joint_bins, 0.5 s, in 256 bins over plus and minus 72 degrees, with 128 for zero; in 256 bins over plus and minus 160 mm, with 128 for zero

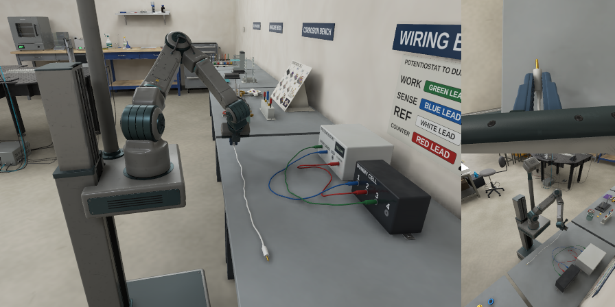R joints -71 56 -69 137 -77 -85 -149, 402 224 901, 7 63 -77, 99 -10 0, 10. Torso joints 530. Base. Camera 140 -969 1375, 19 90 -40, 98 -21 -1

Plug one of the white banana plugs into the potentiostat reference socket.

126 125 124 128 124 128 131 0 128 128 128 128
